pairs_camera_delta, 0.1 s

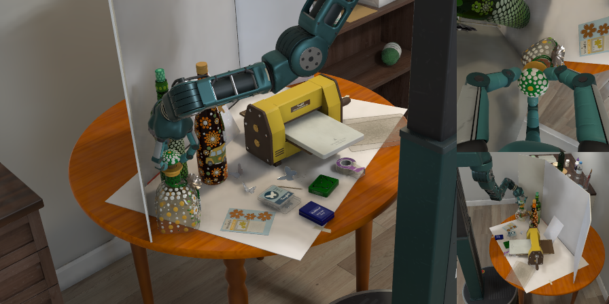R -135 12 1675, -6 71 70, 52 62 -59, 39, tips 0 -29 151, 23 13 150, -25 14 151. Camera 1074, -8 -85 -53

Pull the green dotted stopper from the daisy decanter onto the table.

position x=+0 y=-13 z=-9 rotation rx=-0.2 ry=+0.1 rz=-0.2 grip=-15 thumb thumb_x=+0 thumb_y=+23 thumb_z=-10 index index_x=-27 index_y=-15 index_z=-15 middle middle_x=+28 middle_y=-16 middle_z=-15
